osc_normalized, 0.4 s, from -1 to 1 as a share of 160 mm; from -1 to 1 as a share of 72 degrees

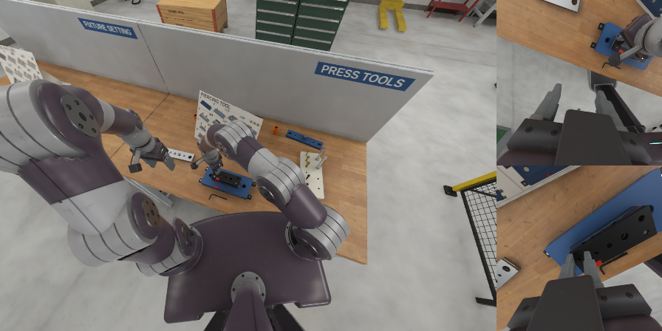R 444 128 91, 0 -1 -100, -75 -66 0, 20. L 360 296 314, 1 0 -100, -25 -97 -1, 66. Base. Camera 10 -4 864, 50 -5 -86, -9 -100 0

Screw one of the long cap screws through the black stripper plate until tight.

[0.003, 0.001, -0.002, -0.001, 0.000, 0.647, 0.58, 0.000, 0.000, 0.000, 0.000, 0.000, 0.000, -0.40, 0.000, 0.000, 0.000]
